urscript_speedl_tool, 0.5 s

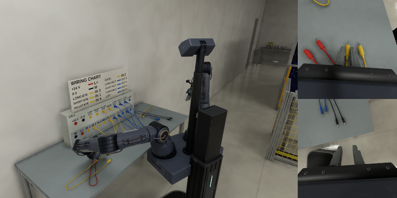R 373 636 1631, -27 93 26, 69 0 72, 26. L -297 853 1079, 48 71 51, 73 0 -68, 12. Base. Camera 890, 1 37 93, 100 -2 0

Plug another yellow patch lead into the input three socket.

speedl(in_tool([0.000, 0.000, 0.000, 0.00, 0.00, 0.00]), a=5) # right
rq_move(194) # right
speedl(in_tool([0.068, 0.023, -0.055, 0.44, -0.39, -0.59]), a=5) # left
rq_move(255) # left
set_base([0.000, 0.000, 0.000])
